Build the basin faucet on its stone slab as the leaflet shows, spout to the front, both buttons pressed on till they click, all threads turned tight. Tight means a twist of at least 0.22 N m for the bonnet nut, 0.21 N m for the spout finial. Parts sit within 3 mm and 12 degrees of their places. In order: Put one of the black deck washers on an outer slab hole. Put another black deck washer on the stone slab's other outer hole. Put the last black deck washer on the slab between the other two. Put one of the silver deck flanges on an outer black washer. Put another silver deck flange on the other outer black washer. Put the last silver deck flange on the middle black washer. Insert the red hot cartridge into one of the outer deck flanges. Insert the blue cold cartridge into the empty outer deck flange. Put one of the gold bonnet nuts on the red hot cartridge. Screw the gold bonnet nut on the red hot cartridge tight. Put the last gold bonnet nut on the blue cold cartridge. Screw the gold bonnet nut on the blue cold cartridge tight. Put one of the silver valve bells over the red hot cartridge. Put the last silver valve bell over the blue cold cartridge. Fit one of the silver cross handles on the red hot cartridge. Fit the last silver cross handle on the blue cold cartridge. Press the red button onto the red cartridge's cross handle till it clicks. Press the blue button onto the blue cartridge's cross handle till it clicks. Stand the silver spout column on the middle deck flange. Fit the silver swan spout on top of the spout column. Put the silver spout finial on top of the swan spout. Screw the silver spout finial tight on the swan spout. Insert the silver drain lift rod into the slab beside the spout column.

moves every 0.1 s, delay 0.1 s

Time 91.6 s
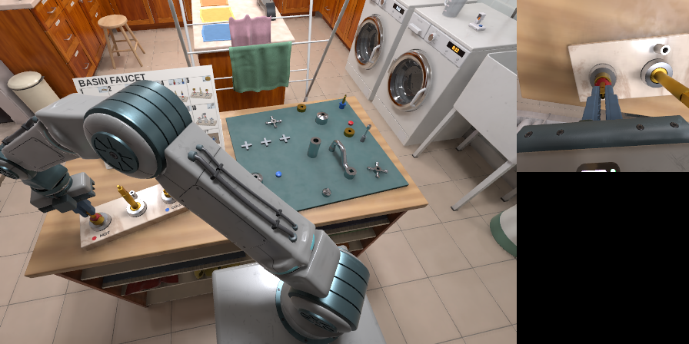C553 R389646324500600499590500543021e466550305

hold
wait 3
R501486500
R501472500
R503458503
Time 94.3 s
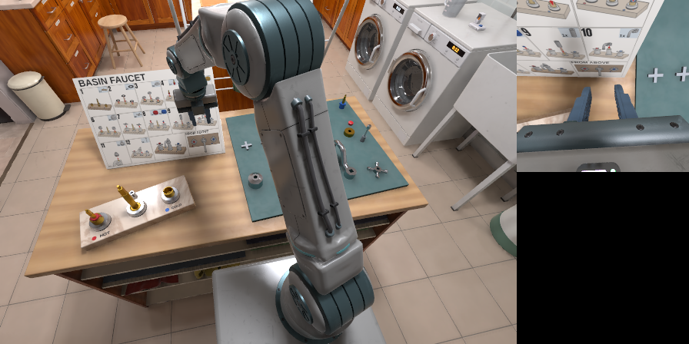C553 R459630397494598518596500528034e507532321

R551504525503503500500
R552503525503502500500
R552503525503502501500
R553503525504503501500
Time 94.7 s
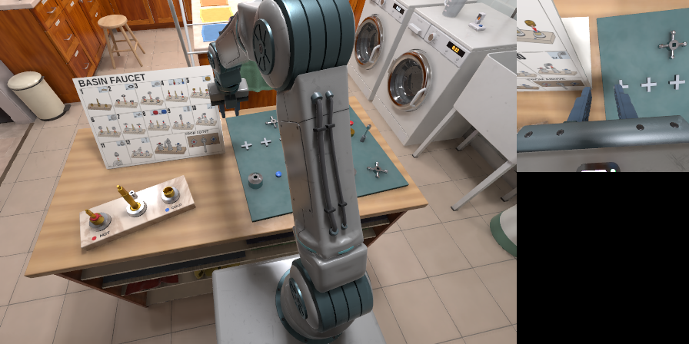C553 R481631408494597523597500524034e516532324

R552504524504503500500
R551503524503503500500
R552503525503503501500
R553504525503503501500
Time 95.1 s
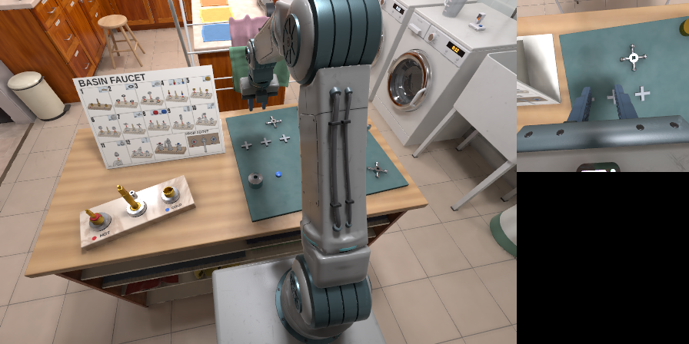C553 R503632418494596528598500520034e525533328

R552503525504503500500
R551503525504503500500
R551503525504502500500
R552504524503502500500
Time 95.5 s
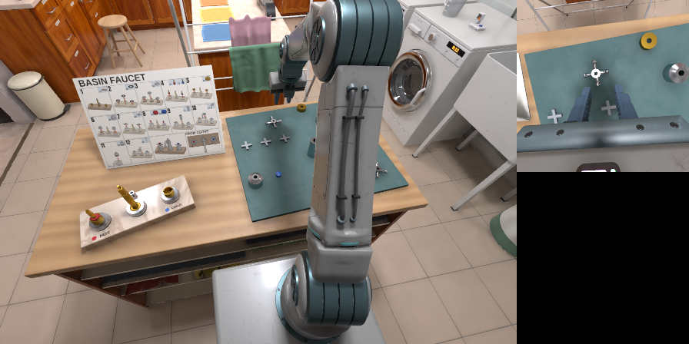C553 R525634429494594533599500516034e534537333

R552503524503503501500
R552503525504503501500
R553503525504503500500
R552503525504503500500
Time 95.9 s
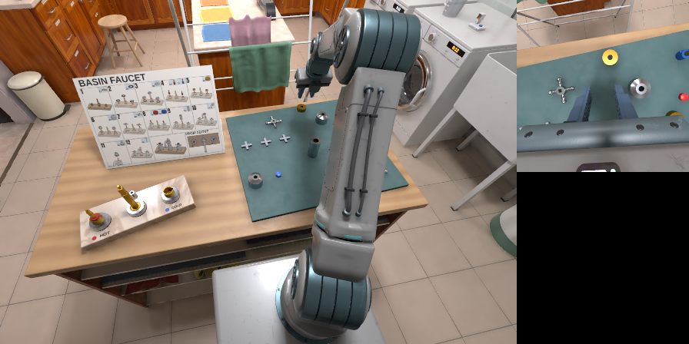C553 R547635440495593537599501512034e545543339

R551503525504503500500
R552503524503503500500
R552504524503503500500
R552504524504503500500
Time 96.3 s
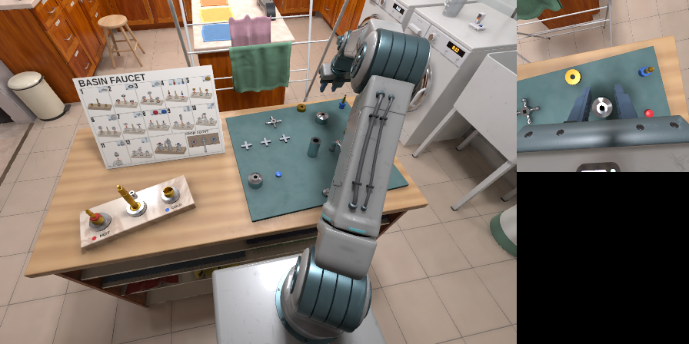C553 R569637451496591541600501508034e556553345

R549504523504502500500
R536509517503502500500
R521514510
R508510505
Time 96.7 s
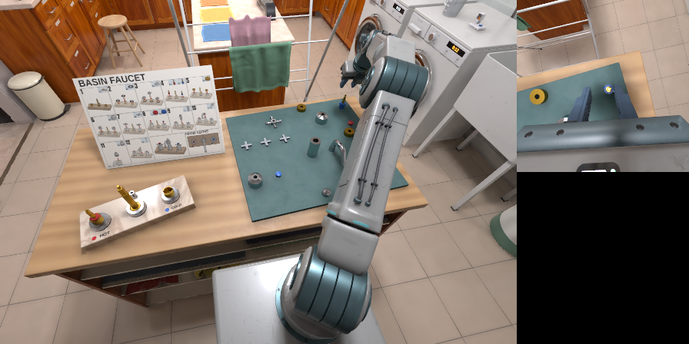C553 R589639460497589546600501505034e565567351

hold
hold
hold
hold
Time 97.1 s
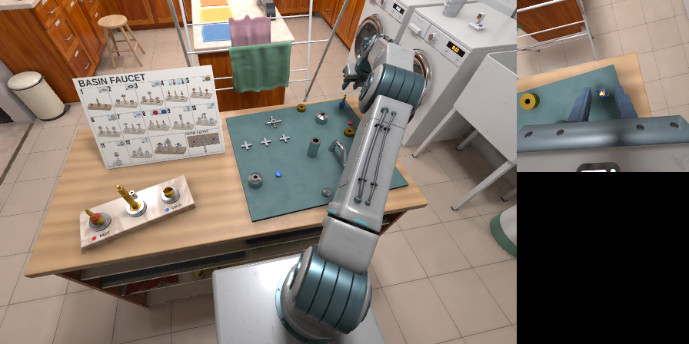C553 R591642461497589546600501504034e567571352

hold
R500501500500506500500
R500503500500513500500
R499504500500516500500
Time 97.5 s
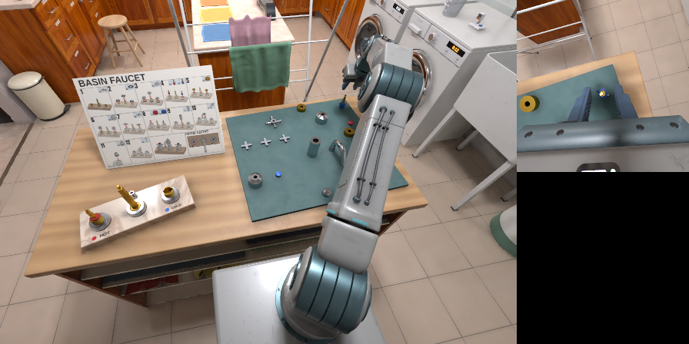C553 R591643461502589546600501495034e564570352

R499504500500517500500
R500504500500518500500
R500505500500519499500
R500505499500518499500
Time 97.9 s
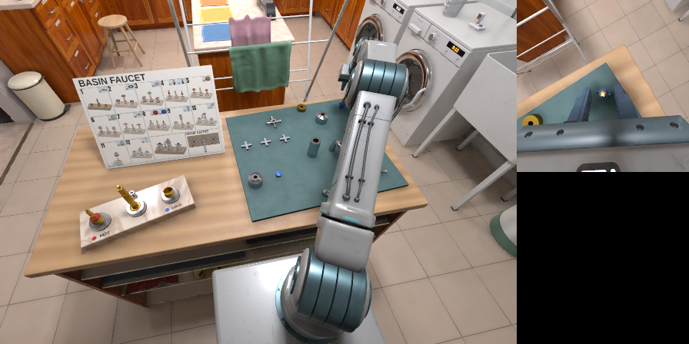C553 R591644461512589545596501473034e559568354

R500506499500518500500
R501509499500518500500
R500513500500516500500
R499515500500510500500
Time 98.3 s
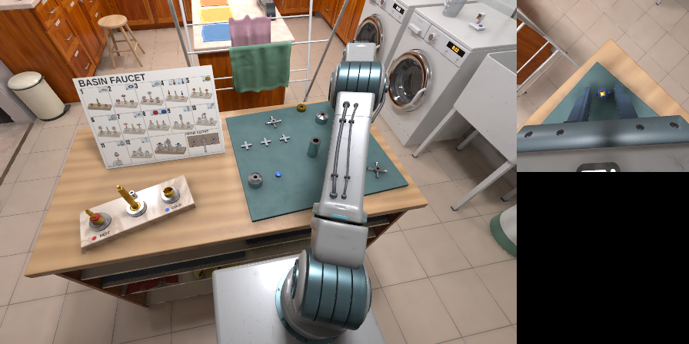C553 R592648461524589540586500448034e551570357

R500516499500504500483
R501512499
R500505500
hold
